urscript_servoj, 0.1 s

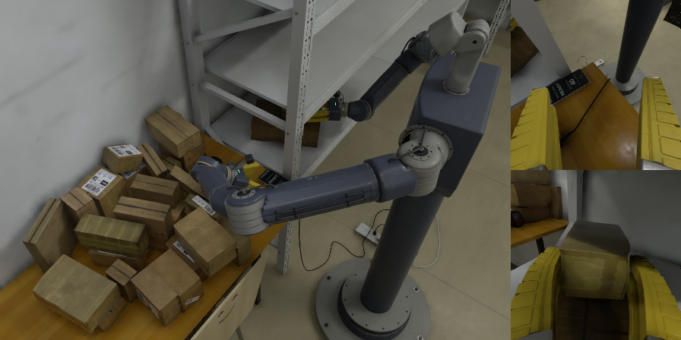R joints 34 61 -90 108 -56 -60 -33, 548 -314 87, 95 29 -9, 29 -96 0, 84. L joints 84 43 -114 85 -59 86 -138, 492 192 170, -55 -61 -57, -75 66 1, 110. Camera 44 1141 1445, 30 -58 -76, -89 -45 0
servoj([0.5928, 1.0677, -1.5660, 1.8828, -0.9756, -1.0408, -0.5714]) # right
rq_move(60) # right
servoj([1.4633, 0.7536, -1.9951, 1.4851, -1.0224, 1.5066, -2.4008]) # left
rq_move(0) # left

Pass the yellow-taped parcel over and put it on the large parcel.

servoj([0.5753, 1.0496, -1.5630, 1.8541, -0.9879, -1.0513, -0.5534]) # right
rq_move(96) # right
servoj([1.4630, 0.7528, -1.9950, 1.4838, -1.0221, 1.5074, -2.4014]) # left
